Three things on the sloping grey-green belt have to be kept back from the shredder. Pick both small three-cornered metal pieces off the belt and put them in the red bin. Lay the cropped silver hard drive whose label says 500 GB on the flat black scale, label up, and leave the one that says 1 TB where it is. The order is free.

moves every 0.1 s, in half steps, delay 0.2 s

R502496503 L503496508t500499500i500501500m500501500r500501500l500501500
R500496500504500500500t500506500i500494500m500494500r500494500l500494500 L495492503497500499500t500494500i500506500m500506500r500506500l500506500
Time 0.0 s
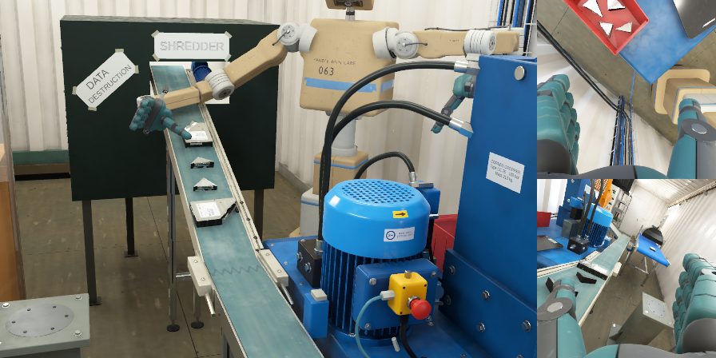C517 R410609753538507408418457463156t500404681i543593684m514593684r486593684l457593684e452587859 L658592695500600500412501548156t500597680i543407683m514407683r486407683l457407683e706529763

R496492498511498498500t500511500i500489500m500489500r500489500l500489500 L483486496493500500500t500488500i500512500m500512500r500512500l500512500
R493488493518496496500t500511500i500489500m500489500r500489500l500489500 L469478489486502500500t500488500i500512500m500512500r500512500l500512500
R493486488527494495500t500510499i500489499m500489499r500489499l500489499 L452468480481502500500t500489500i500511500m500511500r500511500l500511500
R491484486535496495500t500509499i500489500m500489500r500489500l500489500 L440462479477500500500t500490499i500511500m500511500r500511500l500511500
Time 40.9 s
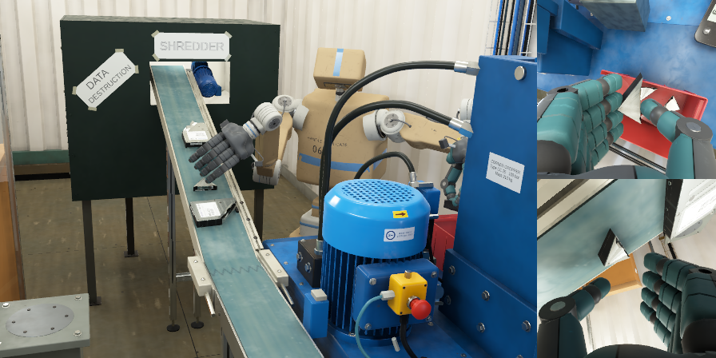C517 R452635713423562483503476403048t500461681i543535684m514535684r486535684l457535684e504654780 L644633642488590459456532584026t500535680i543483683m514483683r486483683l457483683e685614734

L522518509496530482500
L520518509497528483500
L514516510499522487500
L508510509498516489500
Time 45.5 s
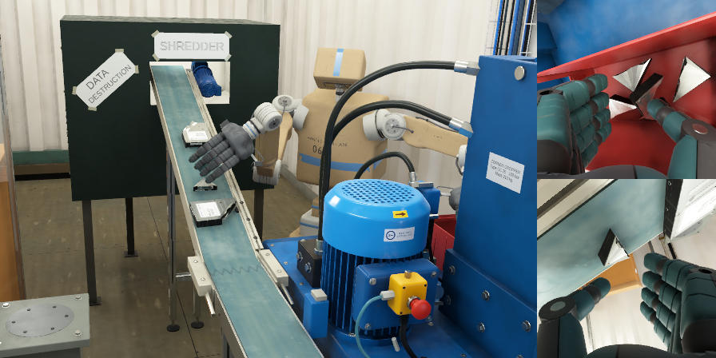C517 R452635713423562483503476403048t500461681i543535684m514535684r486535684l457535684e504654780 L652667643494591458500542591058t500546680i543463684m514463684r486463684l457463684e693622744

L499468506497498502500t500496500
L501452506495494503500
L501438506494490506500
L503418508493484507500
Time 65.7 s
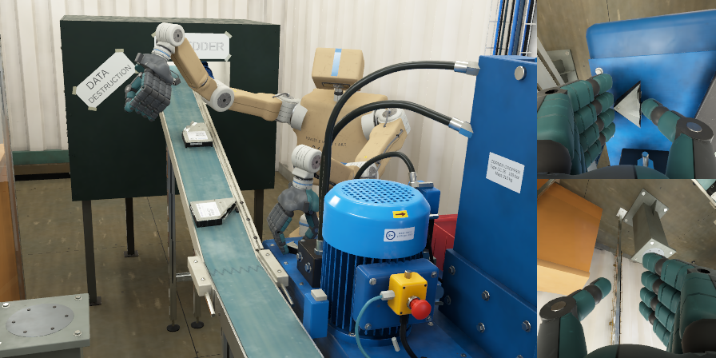C517 R396588720465585460574498432045t500462681i543533684m514533684r486533684l457533684e457587797 L524678665487599497597513522040t500536680i543470684m514470684r486470684l457470684e584641727

Lt500495500i500506500m500506500r500506500l500506500
Lt500499500i500506500m500506500r500500499l500506500
Lt500501500i500506500m500500499r500499500l500506500
Li500507499l500507499
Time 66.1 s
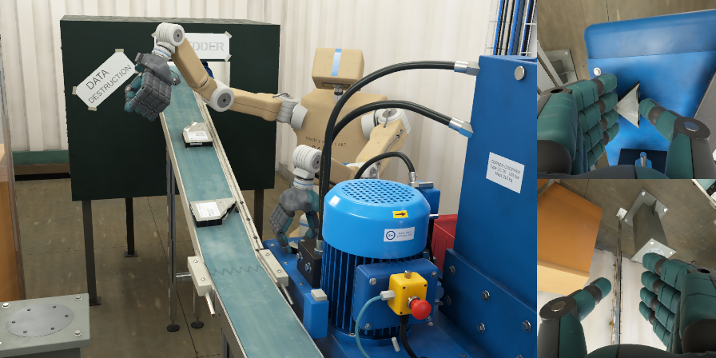C517 R396588720465585460574498432045t500462681i543533684m514533684r486533684l457533684e457587797 L525678665487599497597513522031t500533681i543476684m514476684r486476684l457476684e584641727

hold
Lt500499500
Lt500499500
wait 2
Lt500498499i500502499m500502499r500502499l500502499
Lt500494498i500503499m500503499r500503499l500503499
Lt500490497i500505498m500505498r500505498l500505498
Lt500488497
hold
Li500505499m500505499r500505499l500505499
hold
L502496503499500503500
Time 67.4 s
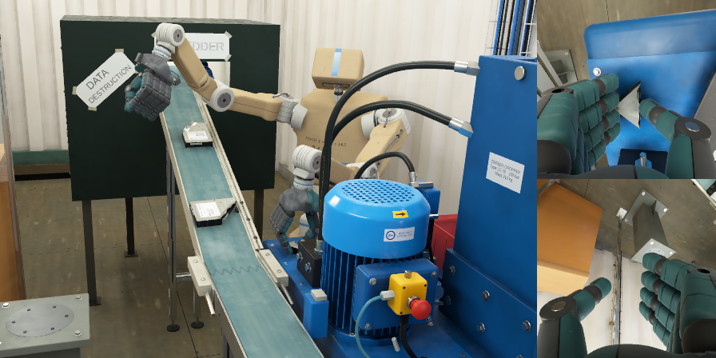C517 R396588720465585460574498432045t500462681i543533684m514533684r486533684l457533684e457587797 L525678665487599497597513522029t500533680i543478683m514478683r486478683l457478683e584641727

L502490503499502506500
L503480505498506508500
L504470507496508512500
L506462510493512516500
L510450512489516521500
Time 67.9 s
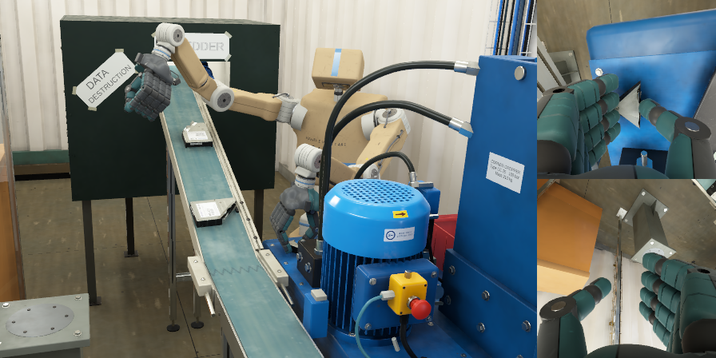C517 R396588720465585460574498432045t500462681i543533684m514533684r486533684l457533684e457587797 L524677665484599496597516521029t500533680i543478684m514478684r486478684l457478684e586643726

L517442513486520523500
L531438509482524521500
L546440502479526516500
L563444491476526508500
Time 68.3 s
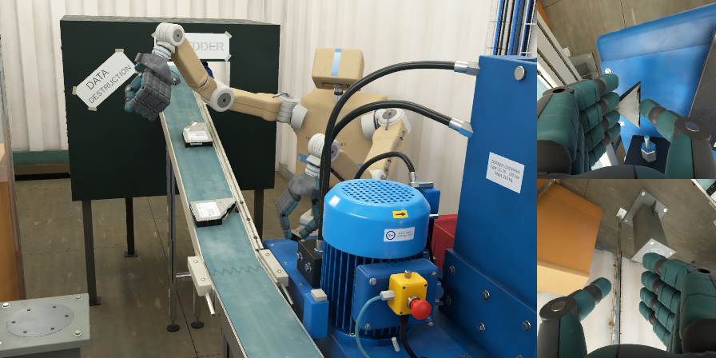C517 R396588720465585460574498432045t500462681i543533684m514533684r486533684l457533684e457587797 L525668667471595492595530509029t500533680i543478684m514478684r486478684l457478684e594649725

L578448482475524502500
L590452474475522494500
L595456471475522490500
L599462469475522487500
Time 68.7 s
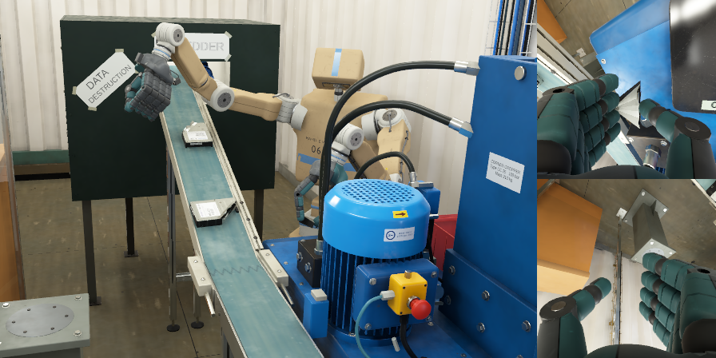C517 R396588720465585460574498432045t500462681i543533684m514533684r486533684l457533684e457587797 L536656666460590482591538485029t500533680i543478684m514478684r486478684l457478684e609651722

L599464469477520486500
L599464469480518484500
L599466469481518481500
L600466471483518480500
